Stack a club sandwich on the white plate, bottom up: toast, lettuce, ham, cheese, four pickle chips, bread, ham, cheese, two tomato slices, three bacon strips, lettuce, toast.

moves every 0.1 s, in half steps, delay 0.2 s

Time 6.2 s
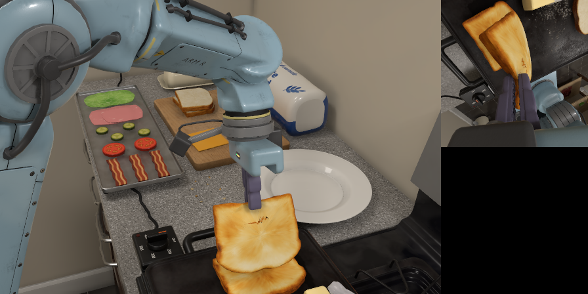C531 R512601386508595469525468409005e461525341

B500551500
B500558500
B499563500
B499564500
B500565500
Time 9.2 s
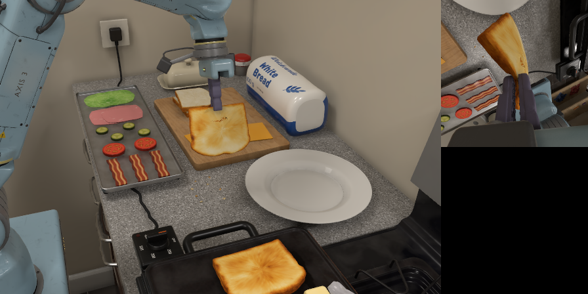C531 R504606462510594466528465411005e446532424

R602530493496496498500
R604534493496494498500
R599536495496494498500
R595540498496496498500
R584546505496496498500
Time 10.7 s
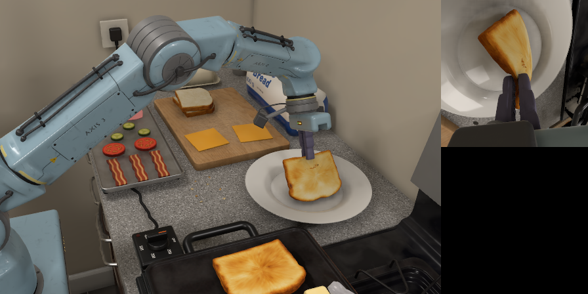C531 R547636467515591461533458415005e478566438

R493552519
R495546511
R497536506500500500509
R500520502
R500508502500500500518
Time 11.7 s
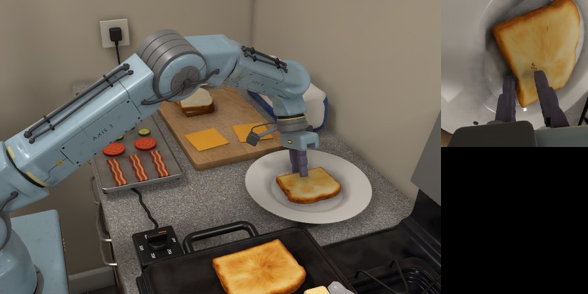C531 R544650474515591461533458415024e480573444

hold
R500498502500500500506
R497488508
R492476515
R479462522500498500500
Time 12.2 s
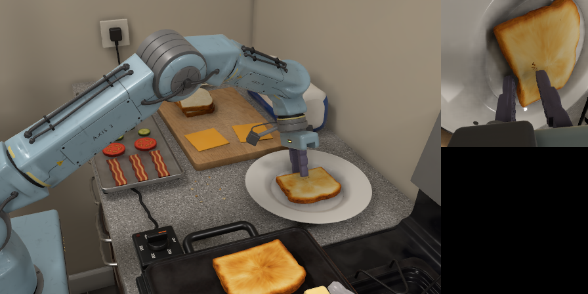C531 R544650474515591461533458415029e480573444

R464456530502496502500
R444456545505490505500e472462500
R426464557507484507500e467458502
R415470566507482507500e465460508
R413476567509482509500
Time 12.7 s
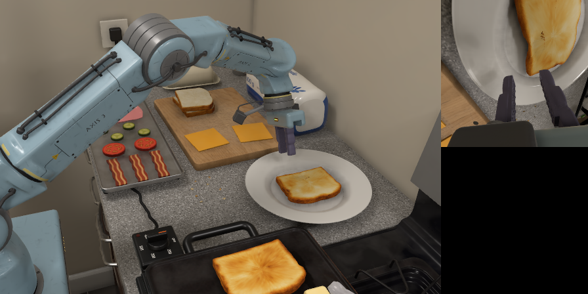C531 R532639485515592465540462417030e473564446

R413482567509482509500
R413486567509480509500
R413488567509480509500
R413490567509482509500
R413492567509482507500
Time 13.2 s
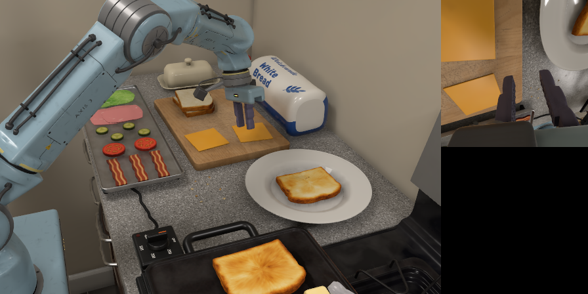C531 R508634503513596475557472423029e463557450

R410494569509482509500
R410496569509482509500e479502523
R410496569509480509500e481506524
R413498567509480507500
R410500569509482509500
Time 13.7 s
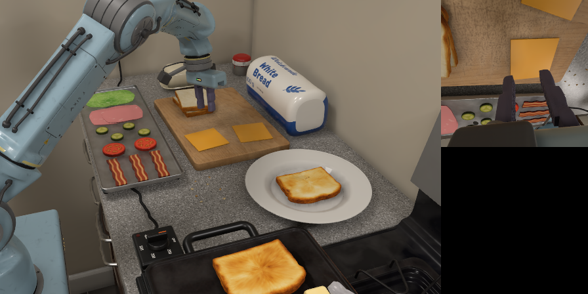C531 R487633520509598484570482431029e458556455

R410504569509482509500
R413506567509482509500
R411506567509482507500
R413508567509482507500
R413512567509480509500e479530542
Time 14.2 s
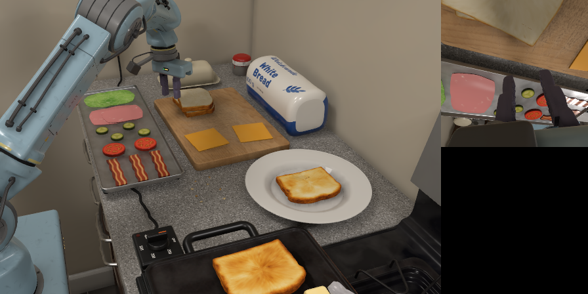C531 R461633541503600494583494445030e449560466

R413516565509482509500e478536544
R417524564507486507500
R420532560505490505500
R442536545
R464536528502498500500
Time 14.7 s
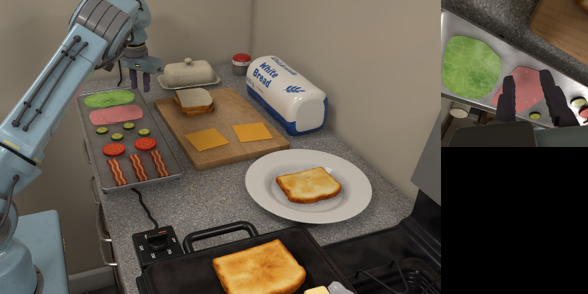C531 R439638557497600500590503457030e443568476

R484524512
hold
hold
hold
hold
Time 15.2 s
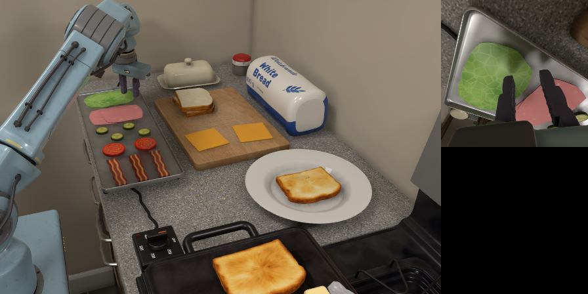C531 R433644562497600502591503458030e438574482

R498504498
R497514496
R497520494500498500500
R499518496
R498512500
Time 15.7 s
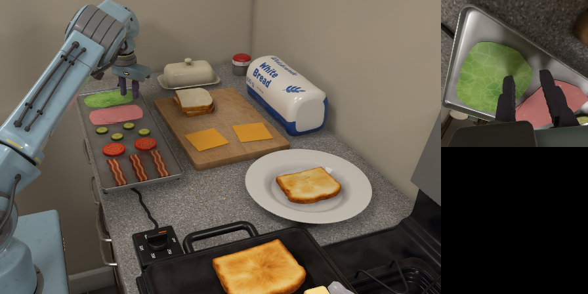C531 R432646562497600502591504459030e439574482

R500508500
R500506500
R500506500
hold
hold
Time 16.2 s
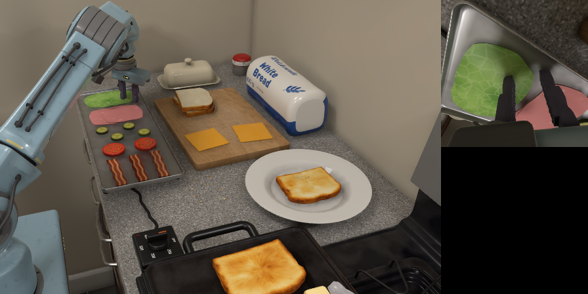C531 R432648562497600502591504459030e439574482

R500502500500500500492
R500504500
hold
R500506498498500500500
R500506498498500500496
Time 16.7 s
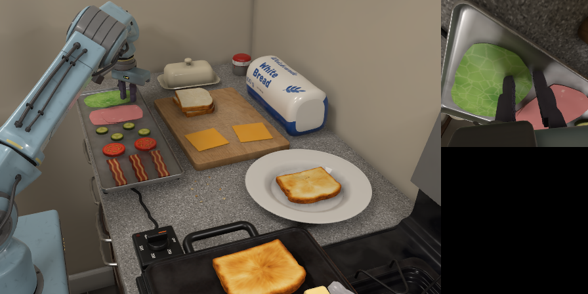C531 R432648562497600502591504459022e439574482

hold
R500506500500500500495
hold
hold
R500506500500500500493
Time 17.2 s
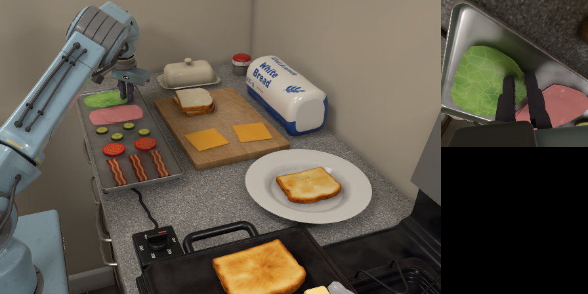C531 R432648561497600502591504459013e439574482

hold
hold
hold
hold
hold
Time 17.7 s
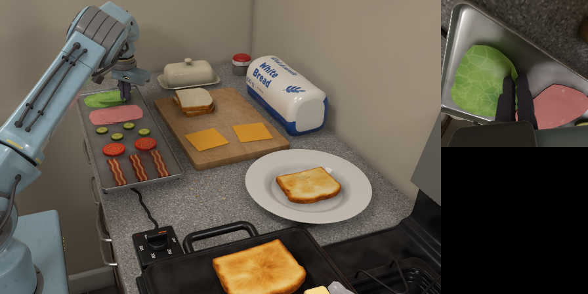C531 R432648561497600502591504459003e439574482

R500504500
R500492500
R498476500
R496454501
R492438503
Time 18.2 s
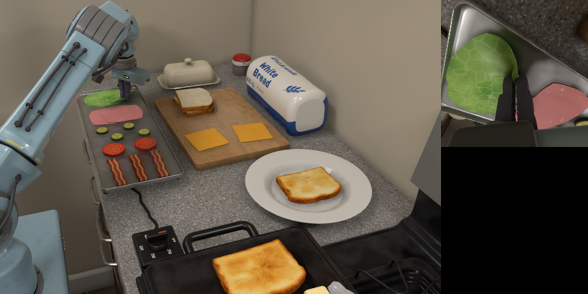C531 R432646561497600502591504459003e439573482

R485424506
R481418508
R481420508
R483432506
R489448505
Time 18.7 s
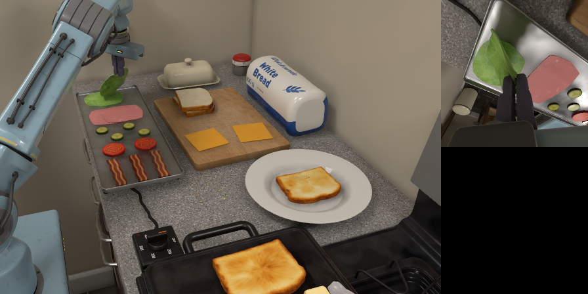C531 R428628563497600502591504459003e434568481

R492462503
R498482502
hold
hold
hold
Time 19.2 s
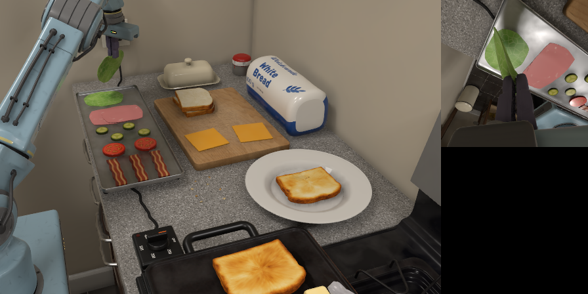C531 R426617564497600502591504459003e429566481

R500500500
hold
hold
hold
R511500489
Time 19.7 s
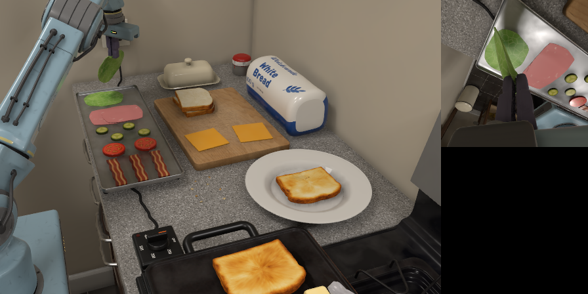C531 R426617564497600502591504459003e429566481

R525498477
R543494461
R555496449e551464452
R569496436498498500500
R578496429498496500500
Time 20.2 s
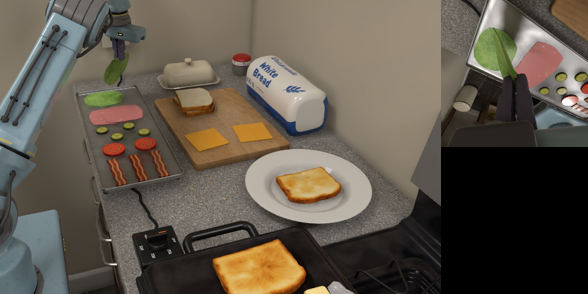C531 R433617558497600502591504459003e433562477

R578496427500494500500
R580496426500494498500
R580498424500494498500
R580500424498494498500
R580500424498494500500
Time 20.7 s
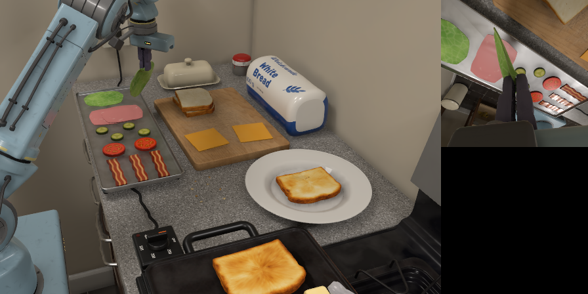C531 R454616538497600501593503463003e446551459

R578500425500494500500e534482438
R580500424500494498500e532484438
R581502422498492498500e528488441
R576504425498492498500
R578506425500494498500
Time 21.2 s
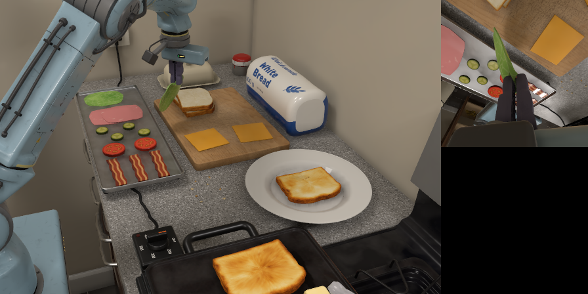C531 R475616517498600501595502468003e455545442

R580506424500494500500
R580506424498494500500
R580506426498494498500
R582508426498494498500
R582510428500494498500
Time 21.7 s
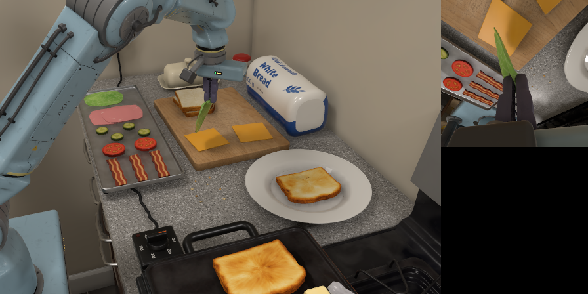C531 R496618496499600500597501474003e461543428

R582512428500494498500
R584514428e535520460
R586516430500498500500
R587520439
R586522446
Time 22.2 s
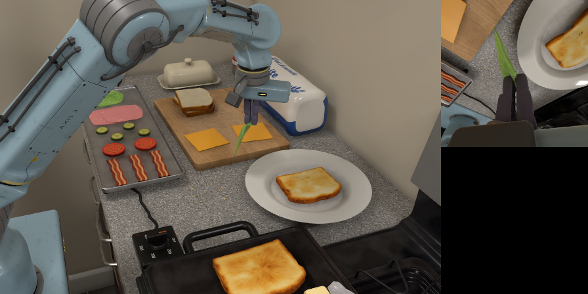C531 R521621475499600500598501479003e470548415

R583530462
R580536474
R571540483
R562542486
R554542489
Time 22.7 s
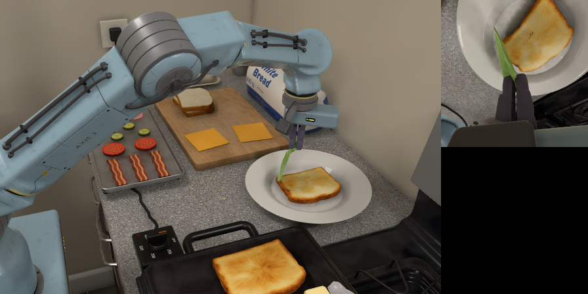C531 R543630465499600500598501479003e482560414

R545542492
R535542492
R527542493
R519538496
R514534498
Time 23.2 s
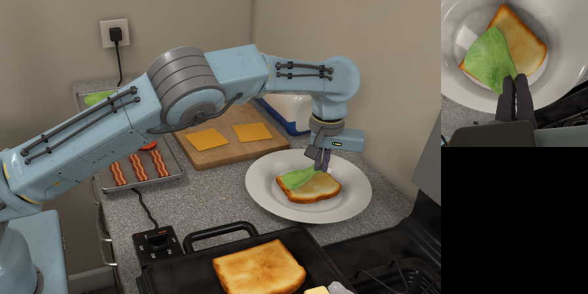C531 R554641462499600500598501479003e489572417

R508526499
R504522499500500500507
R502512500
hold
hold
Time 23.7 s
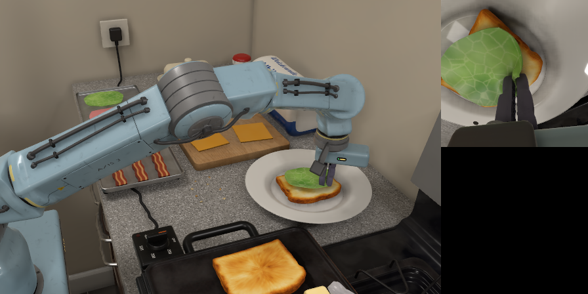C531 R557648462499600500598501479010e491577417

R500500500500500498512
R500498500
R500496500
R500496500
hold
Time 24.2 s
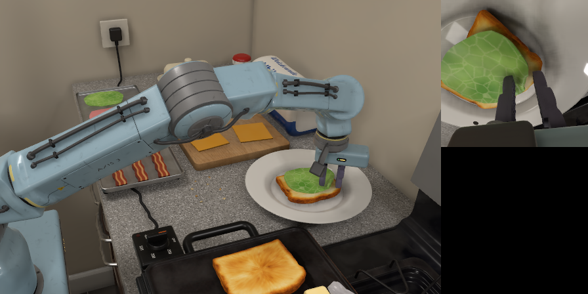C531 R557648462500600500598500479022e491576417

hold
hold
R500486500
R498472502
R485460510500498500500e490480499
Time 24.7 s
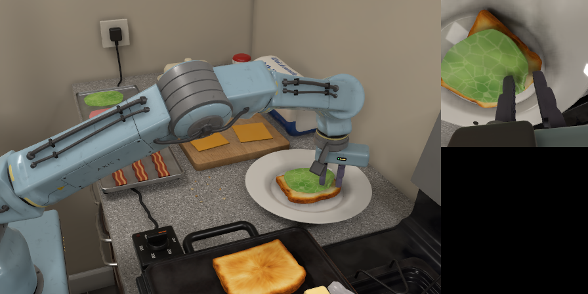C531 R557646462500600500598500479022e491576417

R467458524498494502500e484472502
R443460539498486502500
R424466555500476502500
R416474560500472502500
R415480562500472502500
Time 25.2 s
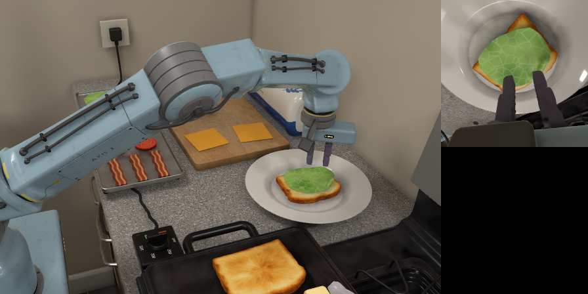C531 R545636470499600499599501490022e485566418

R413484561500470502500
R414488560500470500515
R411492561500470502500
R413492561500472502500e479484525
R413494561498472502500e480488528
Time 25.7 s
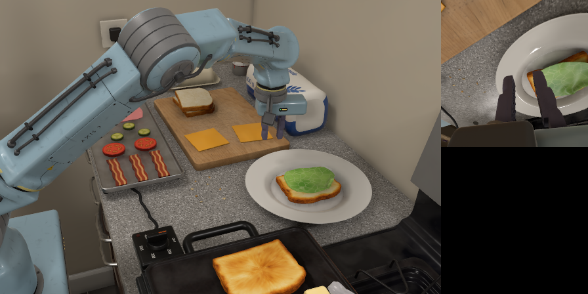C531 R521632487498600499598502518029e477557424

R411494561498472502500
R411498563500472502500
R413500561500472502500
R413500561500470502500
R411500561500470502500
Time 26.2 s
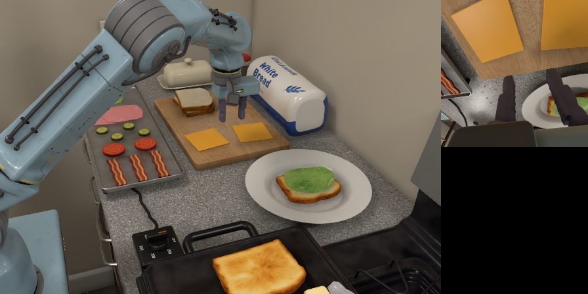C531 R500631502497600497591503540037e472555431

R411502561500472502500
R411504561500472502500
R413506561500472502500e482514548
R411508561500470502500e481518552
R414512560500472500500e475518555
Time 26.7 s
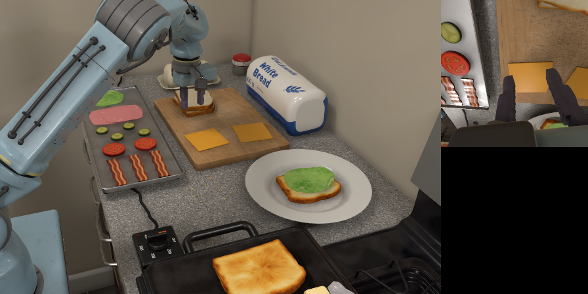C531 R477632518497600496577505564037e465555443

R412512559500472500500e471520557
R411516561500470502500
R416518560500472502500
R416526556500480502500
R421532550500486502500
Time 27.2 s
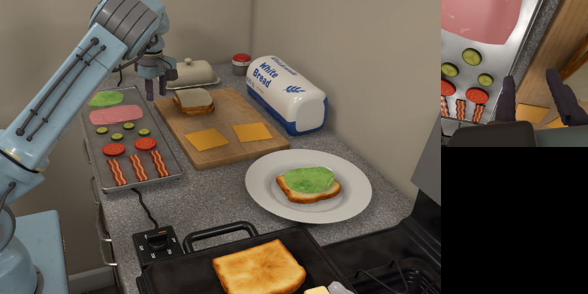C531 R453635535497600494556506582037e459560458

R443538537
R465536524
R485522510
R496508501
hold
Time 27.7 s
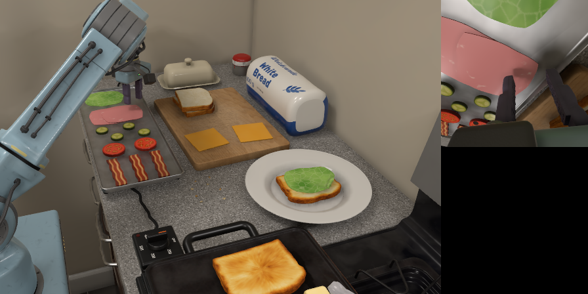C531 R437644546497600494549507587037e451568472

hold
R500500500500498500500
R502506498500494500500
R504512497500490498500
R504516497500492498500
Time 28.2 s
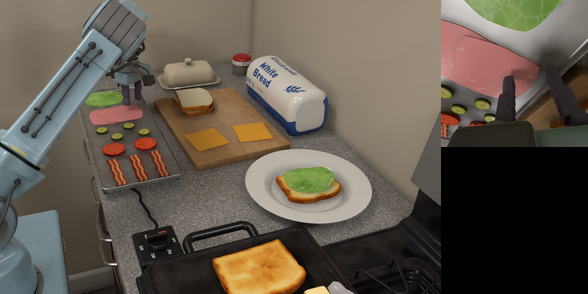C531 R437644545497600494548507588037e451568472

R500514498
R500510500
hold
R500502500
R500504500
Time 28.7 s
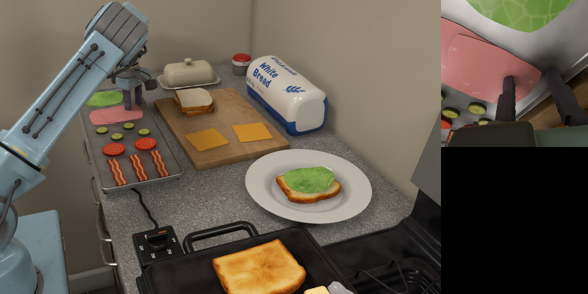C531 R438648545498600494544507590037e452570472

hold
hold
R500504500500500500493
hold
hold
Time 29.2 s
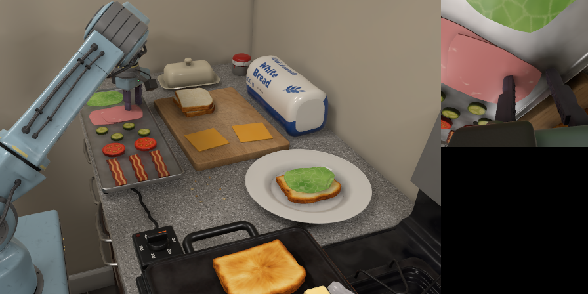C531 R438648545498600494544506590036e452570472

hold
R500504500500500500488
hold
hold
hold
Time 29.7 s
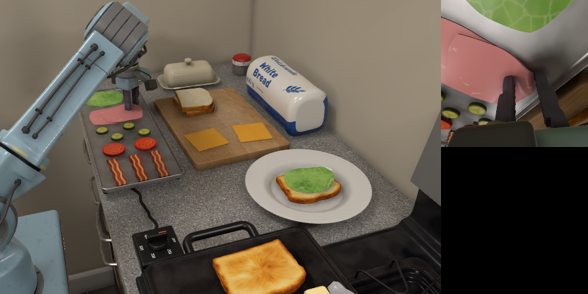C531 R438648545498600494544506590019e452570472

R500504500500500500495
hold
hold
hold
R500504500500500500493
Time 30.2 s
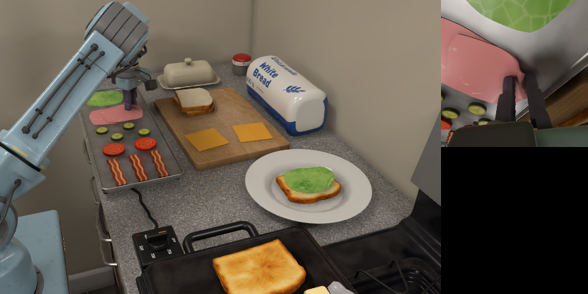C531 R438648545498600494544506590013e452570472

hold
hold
hold
hold
hold
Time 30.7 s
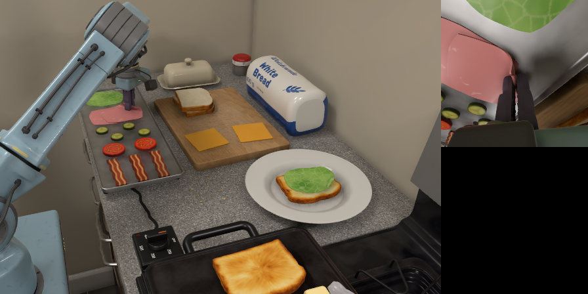C531 R438648545497600494544506590004e452569472

R500496500
R498484500
R498464498
R497446494
R496432487
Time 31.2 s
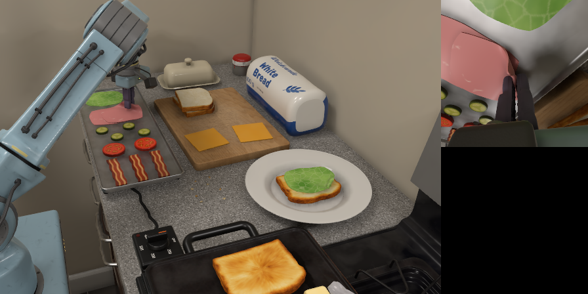C531 R437644545498600494544506590004e451567471

R492418483
R490418481
R490426483
R492440487
R495454491
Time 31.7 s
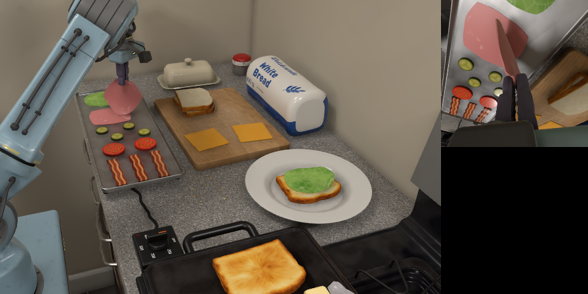C531 R436624541498600494544506590004e447556464

R499472494e501492494
R500488498
hold
hold
hold
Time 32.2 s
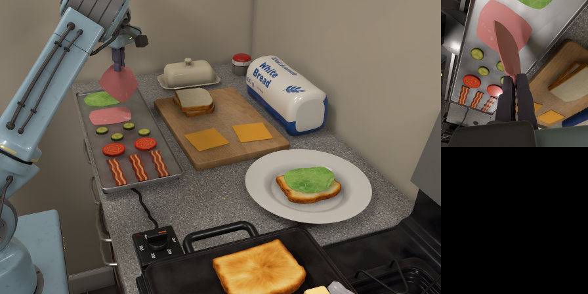C531 R435617539498600494544506590004e446554462

R500500500
hold
hold
hold
hold
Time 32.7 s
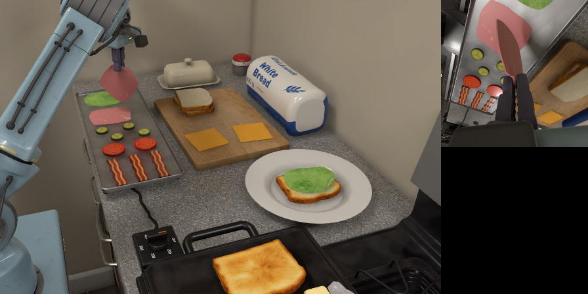C531 R435617539498600494544506590004e446554462

hold
hold
hold
R512498487
R527498475
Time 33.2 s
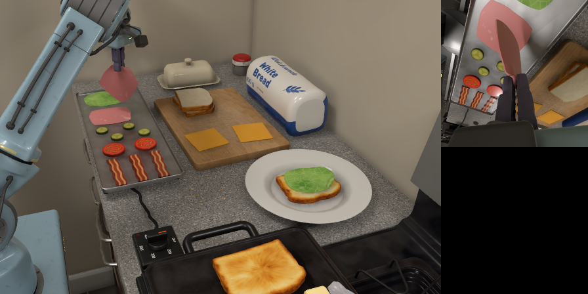C531 R435617539498600494544506590004e446554462

R544496457
R556496445
R569494430
R576494423
R579494419
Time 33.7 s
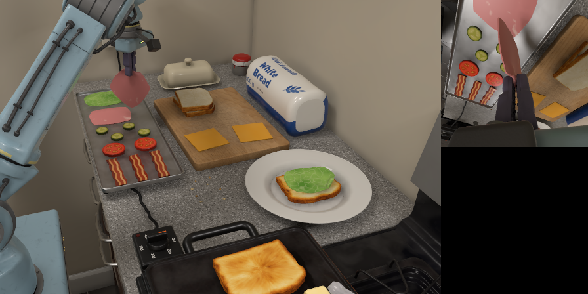C531 R445616529497600494544506589004e450549454

R577496417502500498500e524476422
R577496417
R577496417500502498500
R579496417500502498500
R579498417
